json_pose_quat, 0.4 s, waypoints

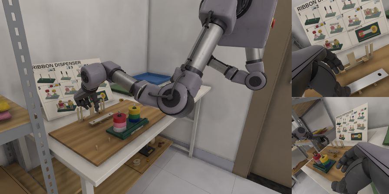R 271 -42 175, -30 82 -50, 94 34 0, 29, tips 15 25 125, 22 69 126, 5 69 125, -13 70 122, -33 70 109. L 510 375 103, 0 -26 -97, -100 0 0, 40, tips 15 -19 125, 23 -74 126, 5 -75 125, -11 -40 66, -27 -37 59. Base. Camera -102 835 437, 53 -77 -35, -82 -57 3
{"right": {"position": [0.271, -0.042, 0.175], "rotation": [0.410, -0.496, -0.709, -0.288], "gripper": 0.029, "thumb": [0.015, 0.025, 0.125], "index": [0.022, 0.069, 0.126], "middle": [0.005, 0.069, 0.125], "ring": [-0.013, 0.070, 0.122], "little": [-0.033, 0.070, 0.109]}, "left": {"position": [0.510, 0.375, 0.103], "rotation": [0.091, 0.703, -0.700, 0.092], "gripper": 0.040, "thumb": [0.015, -0.019, 0.125], "index": [0.023, -0.074, 0.126], "middle": [0.005, -0.075, 0.125], "ring": [-0.011, -0.040, 0.066], "little": [-0.027, -0.037, 0.059]}, "base": [0.000, 0.000, 0.000]}

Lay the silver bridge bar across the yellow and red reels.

{"right": {"position": [0.271, -0.042, 0.174], "middle": [0.005, 0.068, 0.125], "little": [-0.033, 0.071, 0.109]}, "left": {"position": [0.510, 0.333, 0.056], "middle": [0.005, -0.074, 0.126]}}
